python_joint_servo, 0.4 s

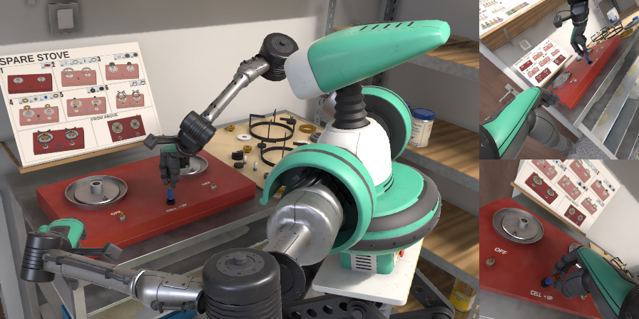R joints 129 5 -110 101 81 -93 127, 488 40 126, 6 -2 -100, 82 -57 6, 4, tips 14 38 124, 24 58 126, 6 57 125, -10 43 56, -22 42 51. L joints 59 98 -56 99 154 -53 -80, 479 382 120, 23 -32 -92, -52 76 -39, 90, tips 15 6 125, 21 -99 126, 4 -99 125, -12 -100 122, -28 -99 104. Torso joints 178. Base. Camera -115 938 729, 38 -81 -44, -89 -44 5
right.servo_j([2.252, 0.091, -1.911, 1.757, 1.409, -1.617, 2.218])
right.gripper.move(0.004)
right.move_thumb(0.014, 0.038, 0.124)
right.move_index(0.024, 0.058, 0.126)
right.move_middle(0.006, 0.057, 0.125)
right.move_ring(-0.010, 0.043, 0.056)
right.move_little(-0.022, 0.042, 0.051)
left.servo_j([1.025, 1.719, -0.982, 1.730, 2.694, -0.926, -1.397])
left.gripper.move(0.090)
left.move_thumb(0.015, 0.006, 0.125)
left.move_index(0.021, -0.099, 0.126)
left.move_middle(0.004, -0.099, 0.125)
left.move_ring(-0.012, -0.100, 0.122)
left.move_little(-0.028, -0.099, 0.104)
torso.move(0.178)
base.move(0.000, 0.000, 0.000)

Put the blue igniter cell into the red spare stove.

right.servo_j([2.240, 0.086, -1.920, 1.759, 1.397, -1.611, 2.229])
right.gripper.move(0.000)
right.move_thumb(0.018, 0.055, 0.118)
right.move_index(0.022, 0.047, 0.122)
right.move_middle(0.006, 0.050, 0.122)
right.move_ring(-0.011, 0.042, 0.056)
right.move_little(-0.021, 0.041, 0.051)
left.move_index(0.021, -0.100, 0.126)
left.move_little(-0.028, -0.100, 0.105)
